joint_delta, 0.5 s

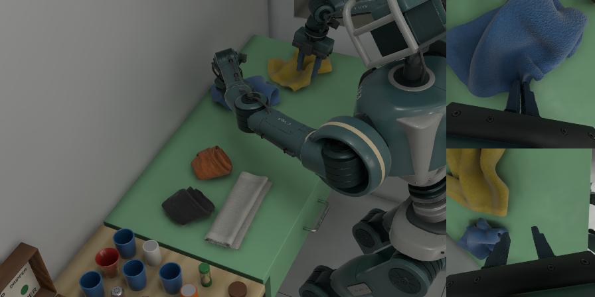R joints 87 54 -86 108 -91 81 -43, 465 -203 895, 12 15 -98, -98 -13 -14, 40. L joints 81 -6 -94 33 97 -73 -49, 597 -38 797, 1 -21 -98, -100 -6 0, 5. Torso joints 319. Base. Camera -533 1157 2174, 52 -51 -68, -75 -66 -8

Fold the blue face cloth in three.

R501500500500501501500500 L531546467581518491561495 B500500500
